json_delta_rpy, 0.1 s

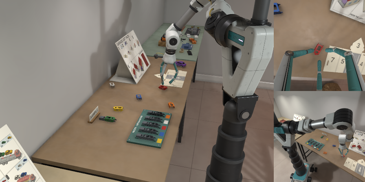R 114 -657 55, 3 -19 -98, -68 -72 12, 48, tips 0 -29 200, 27 16 199, -27 16 200. Base. Camera 641 972 746, -19 -89 -41, -98 19 3

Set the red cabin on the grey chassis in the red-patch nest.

{"arm": {"position": {"x": 0.3, "y": -2.3, "z": -8.1}, "rotation": {"roll": 1.9, "pitch": 0.4, "yaw": 0.1}}}
